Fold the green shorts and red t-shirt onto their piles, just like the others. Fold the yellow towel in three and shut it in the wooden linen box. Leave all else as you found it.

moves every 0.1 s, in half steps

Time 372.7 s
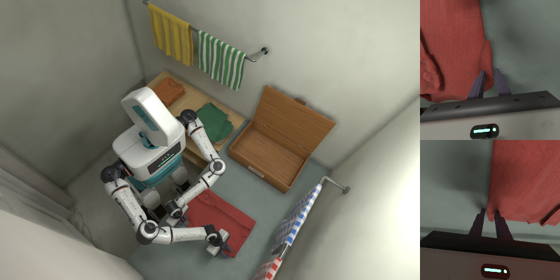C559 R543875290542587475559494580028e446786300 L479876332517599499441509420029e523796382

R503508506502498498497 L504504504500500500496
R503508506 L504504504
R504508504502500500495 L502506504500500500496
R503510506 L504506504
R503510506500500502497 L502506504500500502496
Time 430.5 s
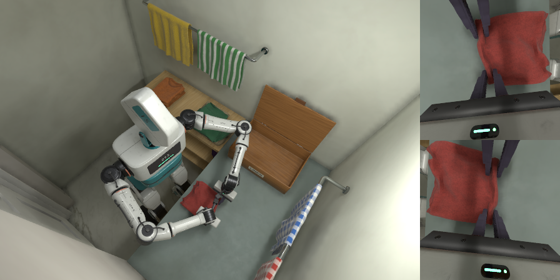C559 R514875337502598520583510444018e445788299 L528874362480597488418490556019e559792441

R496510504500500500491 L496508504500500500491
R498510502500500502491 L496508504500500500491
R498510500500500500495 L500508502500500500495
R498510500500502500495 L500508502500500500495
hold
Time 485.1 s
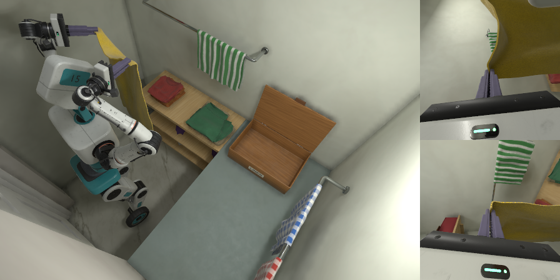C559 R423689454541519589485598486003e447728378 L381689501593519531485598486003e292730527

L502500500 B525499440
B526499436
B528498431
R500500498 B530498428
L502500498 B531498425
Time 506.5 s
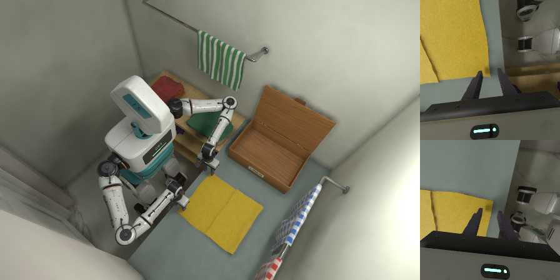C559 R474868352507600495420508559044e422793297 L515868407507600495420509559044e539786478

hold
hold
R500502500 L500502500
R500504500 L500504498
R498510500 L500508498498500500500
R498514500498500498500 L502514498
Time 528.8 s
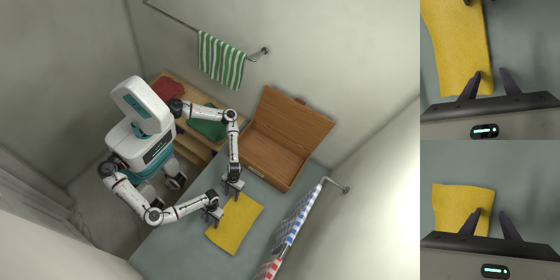C559 R519872328505596471421522558056e449794317 L549872368505595470421522558056e540794461

R500502500 L502502498
R500506498 L502506498
R500508498 L500508498
R500508498 L500508498
R500508498 L500506498
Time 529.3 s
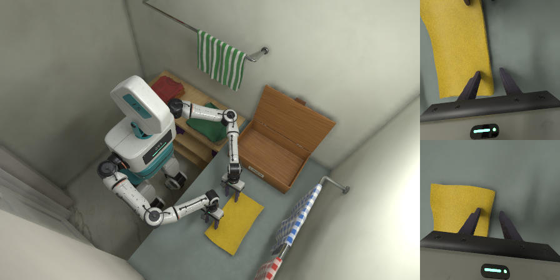C559 R519874328505596471421522558056e449795317 L550874368505595470421522558056e540794461

R500508498 L500506498
R502510496 L500508498
R502510496498500500496 L500508498500500500496
R502508496 L500508496
R504508494498500498492 L502508494500500500493
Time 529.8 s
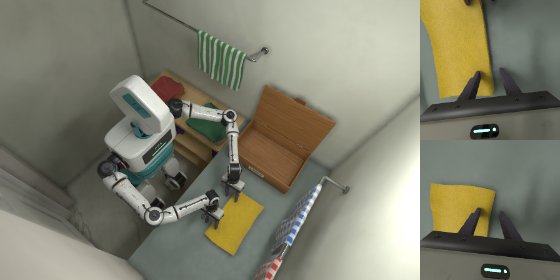C559 R519874328504595470421521557056e449795317 L550874367505596471421521558049e539795460

L504508494
R507506493500502498494 L506506495498500500495
R507506493 L506504495
R507506493498500498497 L506504495498500498497
R507506493
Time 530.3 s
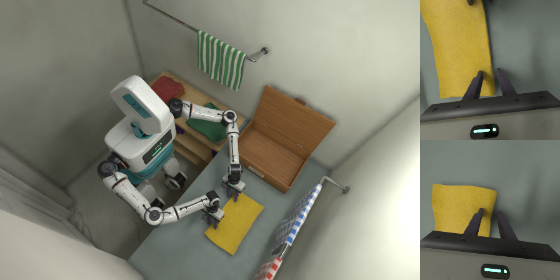C559 R520874327505596471421522558041e449795317 L551874367505595471421522558042e539795460

R504506494498500500495 L506504495500500500495
R507506493 L507506493
R504506494500500500497 L504504494498500500496
R507506493 L506506495
R504506494500500500496 L506506497500500500496
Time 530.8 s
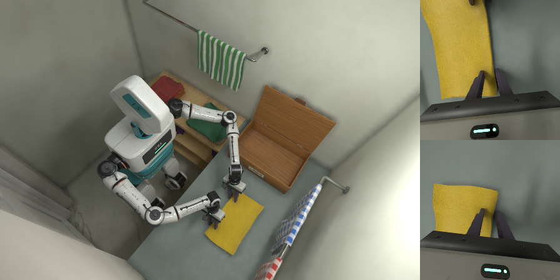C559 R521875326505595470421522558029e450795318 L552874366505595470421522558029e539795459

R507506493 L506506495
R504506494500500500497 L506504497500500500496
R505508492 L506504495
R504508494500502500495 L504506496500500500495
R507506493 L504506496
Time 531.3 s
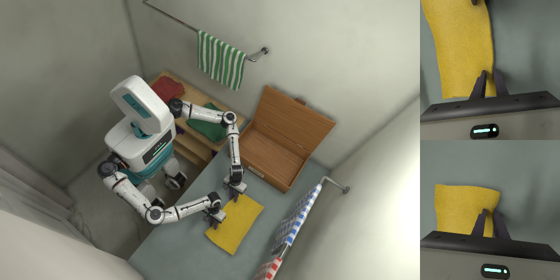C559 R522875325505595471422522558021e450795319 L553874365505595470421522558022e539795458

R504506494500500500496 L506506497500500500496
R504508494 L506508495
R502510494500500500490 L506508497500500500490
R502508494500500500490 L506506498500500500490
R502510494500500502494 L508512499502500500494
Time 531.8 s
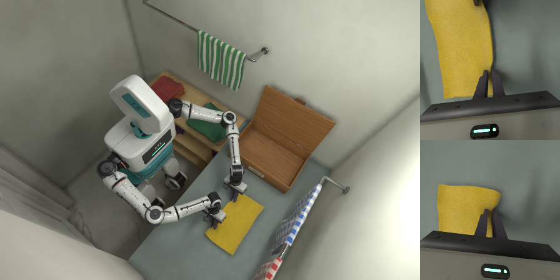C559 R523874325506595471421523558013e450795319 L553874364505595470421522558012e539795457

R502510494500500502494 L506512498502498500494
R502510494500500500494 L506510500500498498494
hold
R502508494 L504516504
R500512494500502502495 L504514504
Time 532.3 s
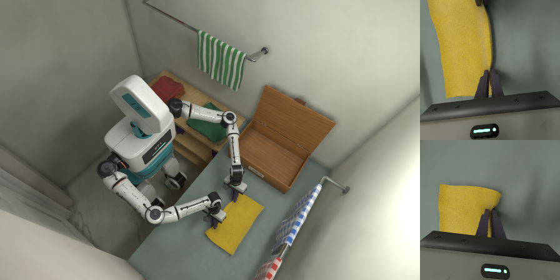C559 R523874325506595471421523558009e450795319 L553873364506595469421523557008e539795457

R500512496500502502495
R500512496500500502495
hold
hold
R498514496
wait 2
R498512496 L504512504
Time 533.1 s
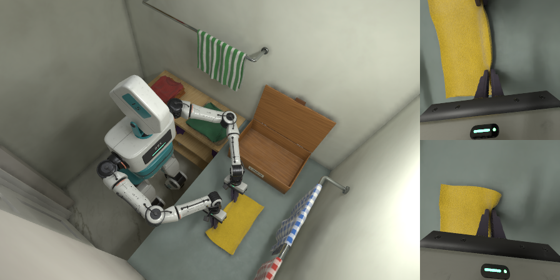C559 R523873325506595470421523558007e451795319 L553873364506595469421523557008e539795457

R500508494500500500500 L504508504
R502502494498500500500 L506504502502500500500
R503496492498502500500 L508496501500500498500
R505488492498502498500 L510488497
R507480491496500498500 L510480495498500496500
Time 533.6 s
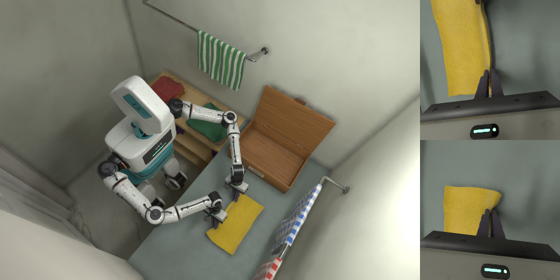C559 R525871324507595469422525557006e450794318 L555871363506595469422524557007e539794458

R507474491496500498500 L508472495
R509470493496500496500 L510470495498500496500
R509470493496500496500 L511472493498500496500
R507472493496502496500 L508474495496500496500
R507472493496502496500 L508474495496500496500
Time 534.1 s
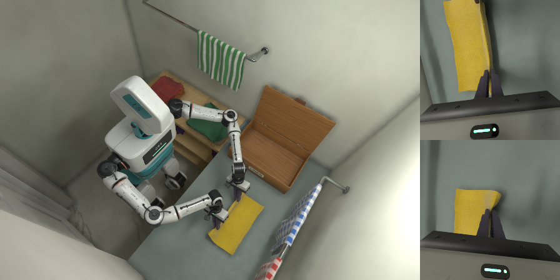C559 R527863322511594467423529557006e450790317 L557863362510594467423528557007e540791458

R509472493496500496500 L508472495498500496500
R509472491496500498500 L508472495498500496500
R509474491496500498500 L508474495498500496500
R506478495496500496500 L508478497498500496500
R504482494 L506482497498500496500
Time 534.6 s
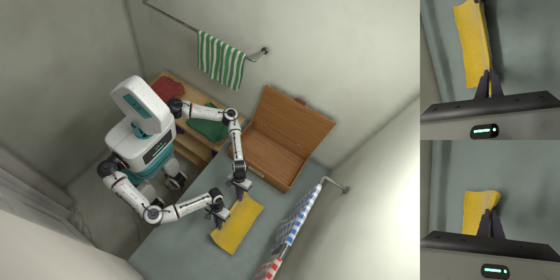C559 R529856320514592464424533556006e450787317 L559856360513593465424532556007e540788458

R502488496 L504488496
R502494498 L504494498
hold
hold
hold
R502496498498500498500 L504496498498500498500
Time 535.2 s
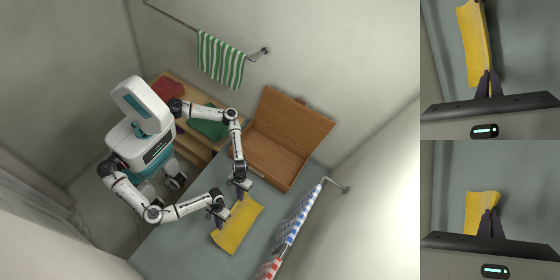C559 R529855320514592464424533556006e450786317 L560855360513593465424532556007e540788458

R504492496 L506492497
R509484493496500498500 L511484493498500498500
R513476489496500498500 L515476489498500496500
R517466485496500496500 L519466486496500496500e501478490
R519460486497502494500e504474502 L524460482495500494500e501476492
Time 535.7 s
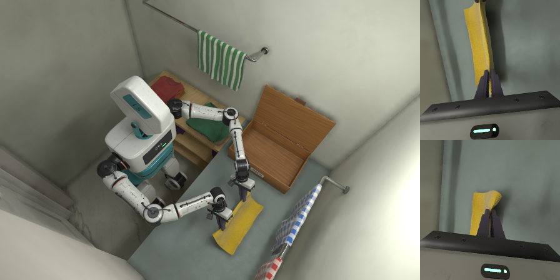C559 R532849318516591462425536555006e451784317 L563849357516592463425535556007e540785456

R521454486495502494500 L526454482495500494500e501482492
R523452484495500494500 L523452484495500494500
R521452486495498494500 L519452486495500494500
R519450486495500494500 L517450485495500494500
R517450485495500494500 L513450489495498494500
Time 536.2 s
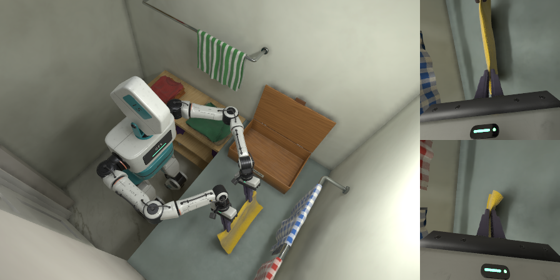C559 R539835313522588458427543554006e452777319 L570835353521588458427543554007e540781455

R517450485495498494500 L509448491495496492500
R515448485495496494500 L507448491497496492500
R511448485496496496500e496472500 L503448488497496494500
R510448481495496494500e492470495 L501450488494496496500
R510450481495494494500 L499448488495494494500
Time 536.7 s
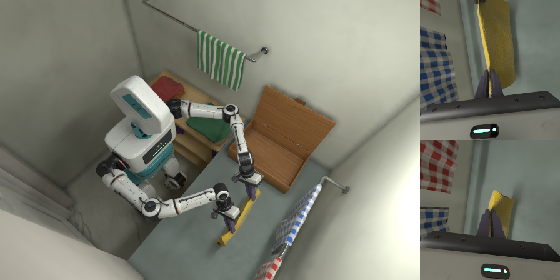C559 R542821309528585455428549549006e452770319 L571821350528585455428549549007e539774453

R508450479495490494500 L495450490497490494500
R506450476497488494500 L489450487497488494500
R502454474497486494500 L481454484497484494500
R500458470495484492500 L475458484497482494500
R499460468495482492500 L471462484497482492500
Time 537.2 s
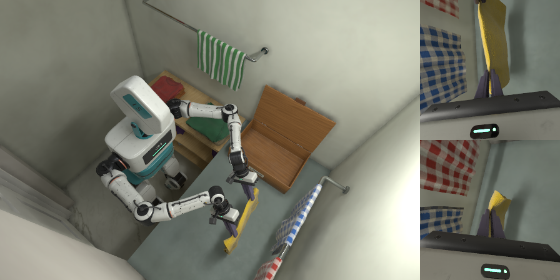C559 R543808302539581457426555538006e446766314 L566808346539582458425555537007e538768449

R499462468497482494500 L469462483497482494500
R499464468497482494500 L467464481497482494500
R501466468497480494500 L468466479497480494500e481468464
R501468466497478494500 L466470479498480494500e477468460
R499470466497478494500 L466470479498480494500e474472454
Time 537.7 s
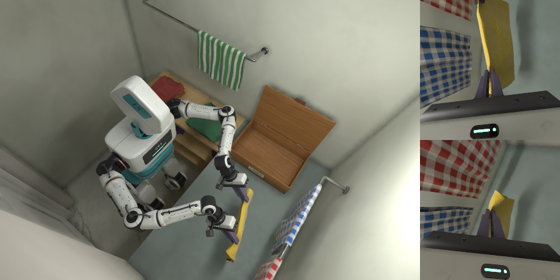C559 R543799293550578462423560523006e438765307 L558799341550578463423560524007e533760440

R499474468498478494500 L466474477498478494500e470476449
R501476468498478494500 L464476475498478494500e466476447
R498480470498478494500 L462480475498478494500
R498484470499478492500 L460484475498476494500
R498486470498478494500 L460486477498476494500
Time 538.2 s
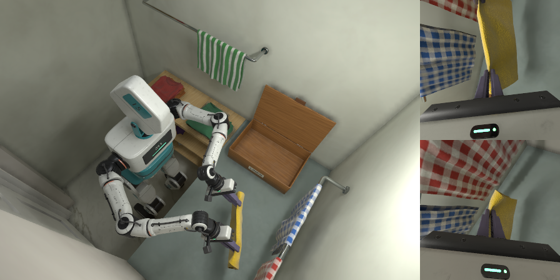C559 R543793284562574474424565505006e430766302 L546793334562575475424565505007e523754424

R500488474498478494500 L462488477498478494500
R500492480498480496500 L468492479500482496500
R499496484498484496500 L473496484500486496500
R501496490498490496500 L483498489498490496500
R500498494500494498500 L491498493498494498500
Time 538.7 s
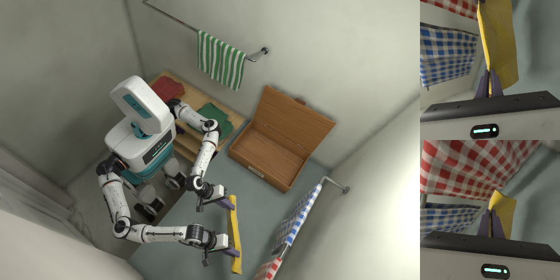C559 R543791279567572483426568494006e427769300 L539792329567572484426567494007e513753412

hold
R500500500
hold
hold
hold
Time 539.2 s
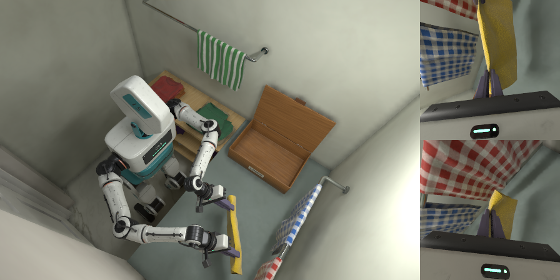C559 R543791279567572484426567494006e427769300 L539791329567572484426567494007e512753412

hold
B500500503
B500500511
B500500522
R502500502 L502500502500498500500 B500500532
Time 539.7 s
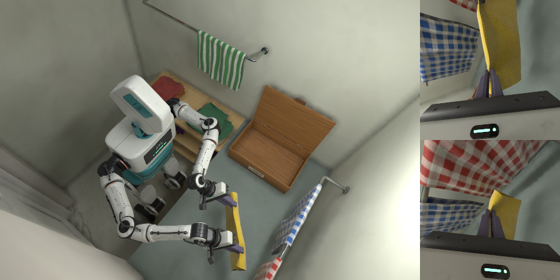C559 R549791285568572487427568490006e432769300 L543792334568572487427567490007e512753415

R504500504 B500500542
L500500502 B500500551
B500500558
B500500565
R500498502498498500500 L500498502 B500500570
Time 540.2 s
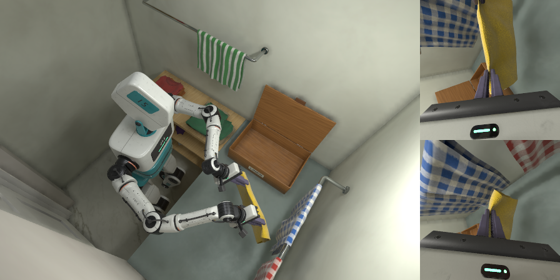C559 R576791317569572502431567475006e456769306 L560792364569572502431567474007e512753434

R502498502 B500500574
B500500577
L500500502 B500500578
B500500577
B500500575
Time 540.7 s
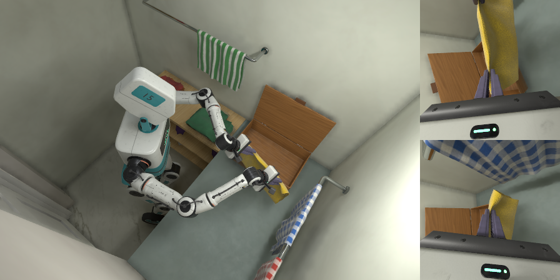C559 R601791369566572522441567455006e489769323 L571792409565572522441567455007e505753462

B500500572
B500500567
B500500560
R498500498 L500498498 B500500552
B500500544
